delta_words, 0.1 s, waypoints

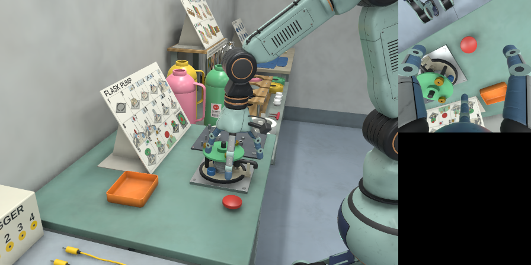R 94 432 791, -1 100 0, -95 -1 -32, 142, tips 0 -82 146, 71 41 147, -71 41 147. Base. Camera 568, 1 41 91, 100 -1 0

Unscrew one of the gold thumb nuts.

R up 13 away 4 cw 7t500503501i498499500m502499500 B500500500
